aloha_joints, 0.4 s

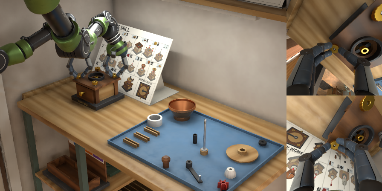R joints -32 35 57 -31 -87 -99, 607 64 124, -10 11 -99, -65 74 15, 15, tips 0 -17 144, 12 13 145, -12 16 146. L joints -3 2 105 22 -84 136, 497 175 124, -10 12 -99, 65 -74 -15, 14, tips 0 18 144, 12 -13 145, -12 -12 145. Torso joints 783. Base. Camera -571 -1283 880, 64 63 -44, 70 -72 -3
[-0.052, 0.040, 1.830, 0.379, -1.475, 2.382, 0.11, 0.000, 0.018, 0.144, 0.012, -0.013, 0.145, -0.012, -0.012, 0.145, -0.556, 0.612, 1.001, -0.538, -1.522, -1.734, 0.12, 0.000, -0.017, 0.144, 0.012, 0.013, 0.145, -0.012, 0.016, 0.146, 0.783, 0.000, 0.000, 0.000]

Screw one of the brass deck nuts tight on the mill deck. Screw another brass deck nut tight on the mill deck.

[-0.026, 0.112, 1.742, 0.578, -1.862, 1.645, 0.10, 0.000, 0.019, 0.144, 0.012, -0.014, 0.145, -0.012, -0.012, 0.144, -0.545, 0.730, 0.793, -0.449, -1.858, -0.965, 0.10, 0.000, -0.018, 0.144, 0.012, 0.013, 0.144, -0.012, 0.017, 0.146, 0.783, 0.000, 0.000, 0.000]
